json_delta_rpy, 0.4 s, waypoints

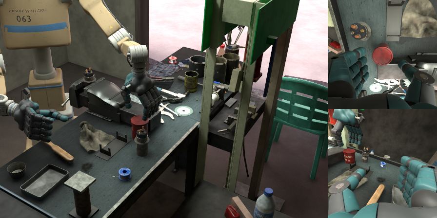R 679 70 178, 50 85 -15, 86 -47 21, 104, tips 0 -67 180, 43 63 184, 14 63 184, -14 63 184, -43 63 184. L 608 443 168, 0 1 -100, -71 -71 -1, 94, tips 0 61 180, 43 -58 184, 14 -58 184, -14 -58 184, -43 -58 184. Camera 2074 192 1094, -82 21 -53, 23 97 2

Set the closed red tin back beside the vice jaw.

{"right": {"position": {"x": 0.1, "y": -0.1, "z": 0.0}, "rotation": {"roll": 0.0, "pitch": 0.0, "yaw": -0.1}, "thumb": {"thumb_x": 0.0, "thumb_y": -1.2, "thumb_z": -0.3}, "index": {"index_x": 0.0, "index_y": 0.4, "index_z": 0.0}, "middle": {"middle_x": 0.0, "middle_y": 0.4, "middle_z": 0.0}, "ring": {"ring_x": 0.0, "ring_y": 0.4, "ring_z": 0.0}, "little": {"little_x": 0.0, "little_y": 0.4, "little_z": 0.0}}, "left": {"position": {"x": 0.5, "y": 0.8, "z": 32.7}, "rotation": {"roll": -0.1, "pitch": 0.3, "yaw": 0.0}, "thumb": {"thumb_x": 0.0, "thumb_y": 0.1, "thumb_z": -0.1}, "index": {"index_x": 0.0, "index_y": -0.8, "index_z": -0.1}, "middle": {"middle_x": 0.0, "middle_y": -0.8, "middle_z": -0.1}, "ring": {"ring_x": 0.0, "ring_y": -0.8, "ring_z": -0.1}, "little": {"little_x": 0.0, "little_y": -0.8, "little_z": -0.1}}}
